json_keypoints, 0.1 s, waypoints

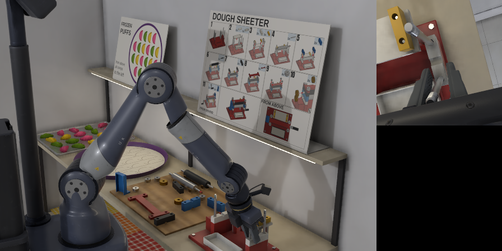R 512 -196 885, 36 6 -93, 17 -98 0, 25. Base. Camera -227 -1352 1669, 40 87 -31, 91 -42 0
{"arm": {"points": [468.6, -203.5, 996.6, 508.2, -173.7, 885.0, 516.1, -218.2, 885.0]}, "base": [0.0, 0.0, 0.000]}

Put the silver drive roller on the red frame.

{"arm": {"points": [461.4, -204.6, 1030.8, 501.0, -175.0, 919.1, 508.8, -219.5, 919.2]}, "base": [0.5, 0.6, 0.000]}
